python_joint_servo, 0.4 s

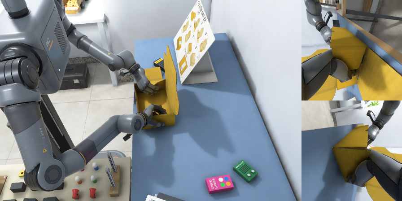R joints 7 46 -57 110 12 -17 -38, 474 -62 30, 73 8 -68, -8 100 2, 20, tips 15 26 123, 25 63 123, 6 63 123, -14 62 121. L joints -13 42 -36 116 31 -21 -70, 458 144 22, 75 2 -66, -3 100 0, 0, tips 17 -40 122, 24 -55 124, 6 -51 124, -13 -49 120. Torso joints 761. Base. Camera 459 -790 932, -2 69 -72, 100 -5 -8
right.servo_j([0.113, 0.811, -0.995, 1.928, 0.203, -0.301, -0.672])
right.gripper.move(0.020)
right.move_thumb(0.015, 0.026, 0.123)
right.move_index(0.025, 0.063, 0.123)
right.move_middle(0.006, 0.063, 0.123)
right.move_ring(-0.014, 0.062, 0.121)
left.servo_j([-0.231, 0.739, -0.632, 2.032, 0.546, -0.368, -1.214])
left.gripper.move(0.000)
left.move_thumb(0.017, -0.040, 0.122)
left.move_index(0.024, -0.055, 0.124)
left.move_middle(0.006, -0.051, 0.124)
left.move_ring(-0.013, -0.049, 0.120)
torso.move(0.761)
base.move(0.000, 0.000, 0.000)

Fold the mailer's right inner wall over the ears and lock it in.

right.servo_j([0.126, 0.821, -1.002, 1.941, 0.211, -0.311, -0.667])
right.gripper.move(0.000)
right.move_thumb(0.021, 0.062, 0.108)
right.move_index(0.024, 0.049, 0.118)
right.move_middle(0.006, 0.058, 0.121)
right.move_ring(-0.014, 0.063, 0.121)
left.servo_j([-0.225, 0.746, -0.649, 2.011, 0.563, -0.339, -1.232])
left.move_thumb(0.022, -0.070, 0.107)
left.move_index(0.022, -0.036, 0.115)
left.move_middle(0.006, -0.041, 0.119)
left.move_ring(-0.013, -0.048, 0.119)
torso.move(0.759)
base.move(0.000, 0.000, 0.001)
